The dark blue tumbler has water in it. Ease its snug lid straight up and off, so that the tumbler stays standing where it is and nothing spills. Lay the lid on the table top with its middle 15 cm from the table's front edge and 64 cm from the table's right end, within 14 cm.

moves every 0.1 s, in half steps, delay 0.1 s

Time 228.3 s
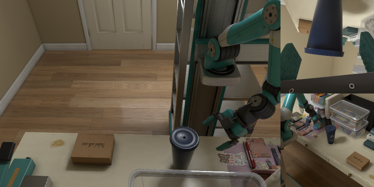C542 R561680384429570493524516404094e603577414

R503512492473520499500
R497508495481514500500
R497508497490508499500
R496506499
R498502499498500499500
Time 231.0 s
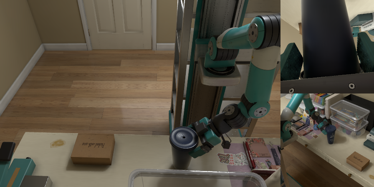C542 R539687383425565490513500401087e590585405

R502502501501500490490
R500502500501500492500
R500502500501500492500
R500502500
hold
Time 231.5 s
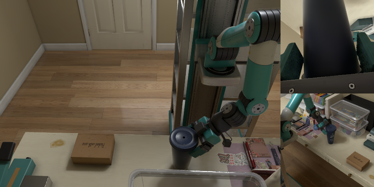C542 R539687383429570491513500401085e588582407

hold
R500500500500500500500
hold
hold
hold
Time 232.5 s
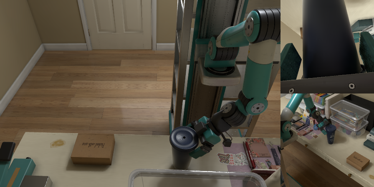C542 R539687383429570491513500401094e588582407

R522500503502500488500
R534500505503502480500
R535496503503502472500
R528490503504502468500
R520484503506502464500
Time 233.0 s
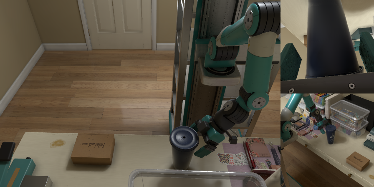C542 R546687384442581493512500401094e586575414

R515482501506502464500
R509480499504502463500
R507480498503504465500
R501480498503504465500
R496482499503502465500
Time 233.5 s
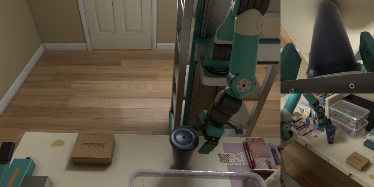C542 R549682384470595497510500400094e576567424

R492482499503502465500
R492484499504502468500
R490486499503500473500
R490492499502500482500
R496496501501500492500
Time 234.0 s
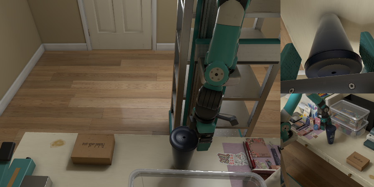C542 R547678384498600500509500400094e567566428

hold
R500500500
hold
R501500498500504500500
R504502495500514500500
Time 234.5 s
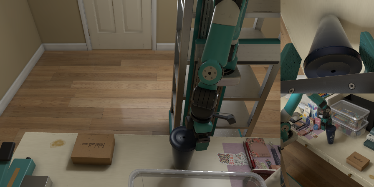C542 R547678384500600500508500400094e566567428

R503504491500524500500
R503502486500532500500
R499500485500536500500
R497500484500538500500
R494500487500534500500
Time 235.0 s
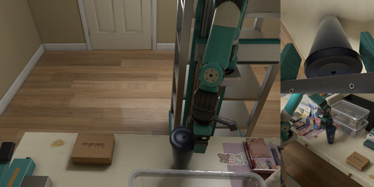C542 R547678381500600500483500402094e566568426

R495500490500528500500
R494500494500520500500
R497500497
hold
hold
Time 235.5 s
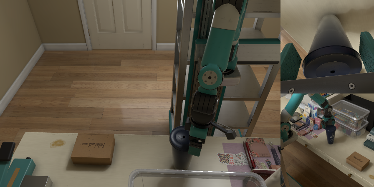C542 R546678379500600500464500407094e566569425

hold
R500500500500500500497
hold
hold
hold
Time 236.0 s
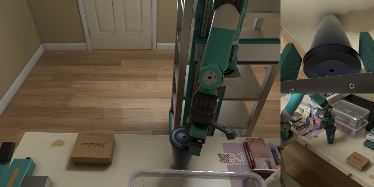C542 R546678379500600500464500407092e566569425

hold
R502500501
hold
R504500499
R504500499
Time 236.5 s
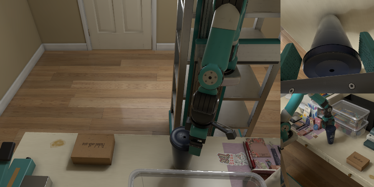C542 R546678379500600500465500407092e566569425

R504500499500500500497
hold
R500498500500500500497
hold
hold
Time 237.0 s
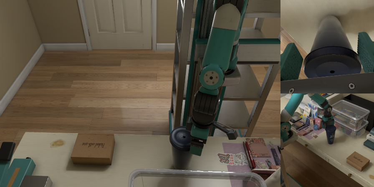C542 R547678378500600500465500406088e566569425

hold
hold
hold
hold
R502500501500500500495
R504500499
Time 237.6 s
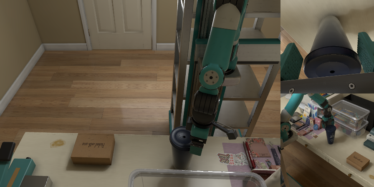C542 R547678378500600500465500406083e566569425

R505496497500500500495
R503492499
R502490501500500500495
R500490500
R500488500
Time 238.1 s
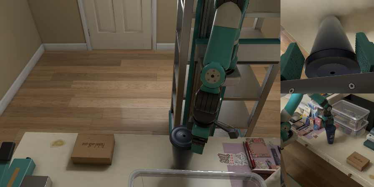C542 R547676378500600500464500407082e567568426

R500488500
R500490500
hold
hold
hold
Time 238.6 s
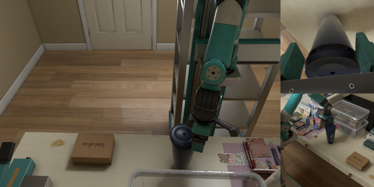C542 R547674378500600500465500407082e567567427

R492488504500496500500
R484478509500488500500
R477478518500476500500
R478486522500466500500
R477490524500464500500
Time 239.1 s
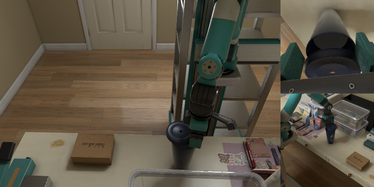C542 R543670381500600500480500402082e567565431

R477492524500462500500
R477496524500462500500
R477496524500462500500
R477496524500462500500
R478498522502462501500
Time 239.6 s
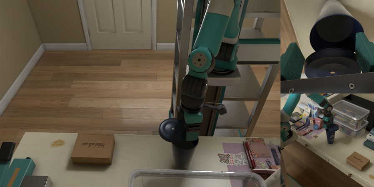C542 R537669388500600500515500401082e564563435

R475498523501462503500
R473498523500462500500
R472498522500462500500
R470500522500460500500
R470500522500462500500
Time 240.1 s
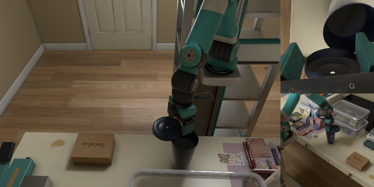C542 R530669394500600500549500413082e561563438

R470500520500462500500
R468500519500462500500
R464502520500462500500
R462504519500462500500
R458508520499462502500
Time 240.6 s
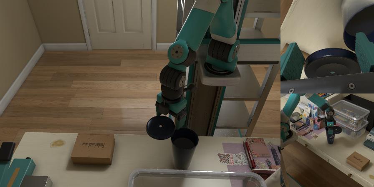C542 R521669399500600500576500435082e557563440

R447524520499470502500
R439542520502478501500
R451570513502488501500
R470592509
R486606504
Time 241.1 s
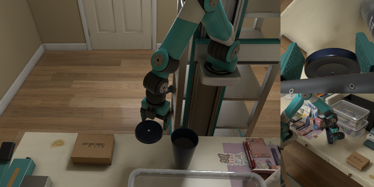C542 R509683403500600501586500449082e545572435

R496608501
R503608499498500499500
R504604499
R504588499
R504572499
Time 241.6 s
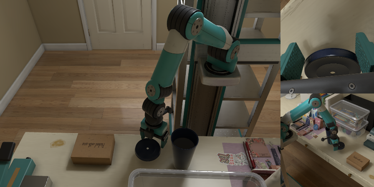C542 R509709403500600500586500449082e534586427

R503552499
R502536501
R502520501
R500512500
R500506500
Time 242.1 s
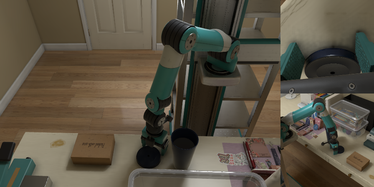C542 R509720403500600500586500449082e529597422

hold
hold
R502500501500500500512
hold
R500500500
hold
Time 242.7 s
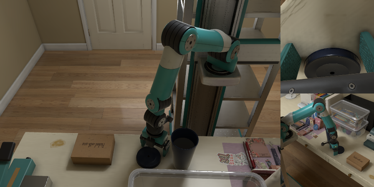C542 R509720403500600500586500449094e529597422

R501492503497500501500
R504476508495498503500
R506462508488494504500
R508458509480490508500
R508456509473488512500
R506452508471488511500
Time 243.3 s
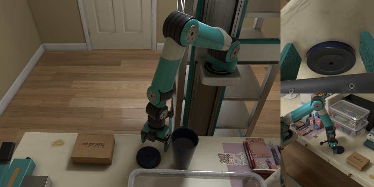C542 R511712405495599489588499453094e531588429

R506450508471488511500
R508450509471488511500
R509450511469486511500
R510450514469486511500
R511448516471488511500
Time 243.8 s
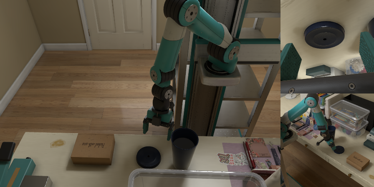C542 R512699408488592462594498465094e532578442

R513448517471488511500
R513454517472488509500
R511462516476490509500
R508472513483492507500
R504488506491496503500
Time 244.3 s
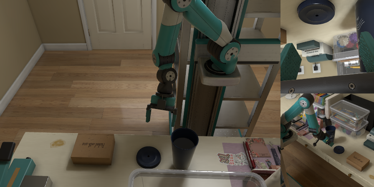C542 R516687412484578440597500475094e530574456

hold
R500500500
hold
hold
hold
